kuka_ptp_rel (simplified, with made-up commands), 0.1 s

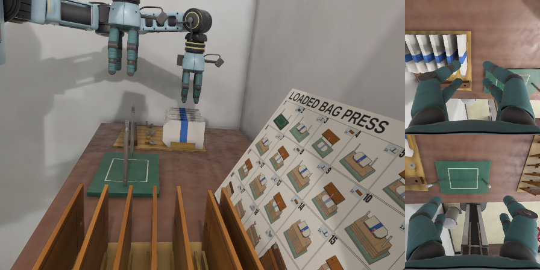R joints 114 5 -98 90 114 -86 166, 396 61 279, 0 -1 -100, 9 -100 1, 107, tips 19 -62 131, 19 61 131, -19 61 131, -19 -62 131. L joints 85 44 -81 76 -98 97 -58, 561 291 191, -1 7 -100, 2 -100 -7, 37, tips 19 25 131, 19 -28 132, -19 -28 132, -19 28 132. Torso joints 740. Base. Camera 517 -639 333, 10 96 -27, 99 -7 10

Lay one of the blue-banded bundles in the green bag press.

R: PTP_REL {A1 -0.10, A2 -1.74, A3 0.11, A4 -1.70, A5 0.18, A6 -0.12, A7 -0.26}
R: GRIP(106.5)
L: PTP_REL {A1 -0.84, A2 -1.27, A3 -0.35, A4 -4.17, A5 -0.43, A6 -1.70, A7 -2.72}
L: GRIP(18.7)
L: SET_thumb({thumb_x 0.0, thumb_y -6.4, thumb_z -2.0})
L: SET_index({index_x 0.0, index_y 9.2, index_z -3.0})
L: SET_middle({middle_x 0.0, middle_y 9.2, middle_z -3.0})
L: SET_ring({ring_x 0.0, ring_y -9.2, ring_z -3.0})
